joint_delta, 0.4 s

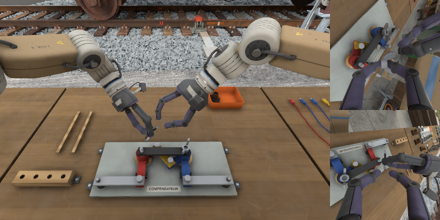R joints 97 20 -93 83 -52 32 98, 410 3 189, -17 68 -72, 43 71 56, 18, tips 0 -17 146, 0 17 146. L joints 101 12 -116 63 -51 65 -151, 391 50 153, -47 -57 -67, -43 -52 74, 2, tips 0 9 144, 0 -10 144. Torso joints 524. Base. Head 0 45. Camera 103 0 541, 70 0 -71, 0 -100 0

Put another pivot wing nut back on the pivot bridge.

R478491482527552451504501t500500500i500500500 L500500500500500500500498t500493497i500512495 B500500500
